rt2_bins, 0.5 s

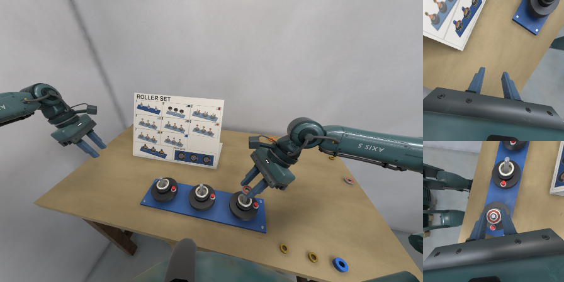R 334 -157 131, -4 50 -86, 100 6 -1, 30. L 564 336 146, -3 -27 -96, -100 9 0, 38. Base. Camera 115 -14 491, 78 -12 -61, -16 -99 0

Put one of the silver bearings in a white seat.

0 126 129 125 128 128 128 254 128 128 128 128 128 128 168 128 128 128
